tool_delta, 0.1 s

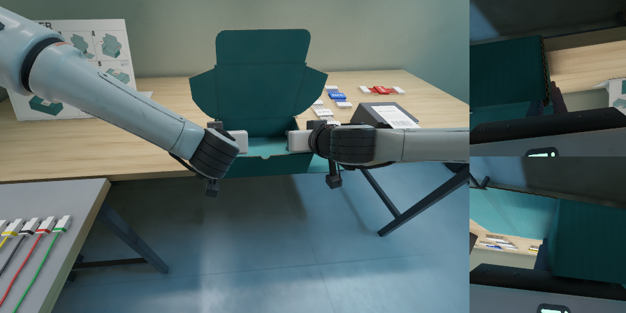R 177 360 432, -6 60 80, -100 0 -8, 2. L -47 338 408, -6 56 83, -100 0 -8, 16. Base. Head 1 46. Camera 1160, 0 72 70, 100 0 0

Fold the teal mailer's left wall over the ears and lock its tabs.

R509498505500503500498 L500504502498500499484 B500500500 E501500
